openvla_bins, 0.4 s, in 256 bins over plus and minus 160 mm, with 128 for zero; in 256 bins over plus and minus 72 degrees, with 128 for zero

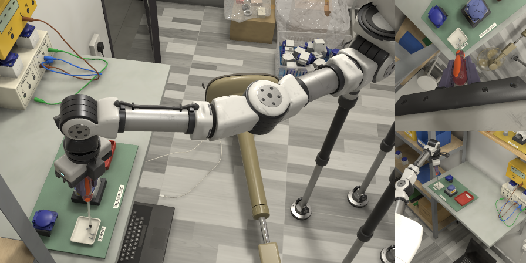R -239 116 989, -12 64 76, 60 -56 57, 22. Base. Camera 1066, 0 -61 -79

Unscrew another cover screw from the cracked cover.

137 131 125 130 130 126 0 128 128 128
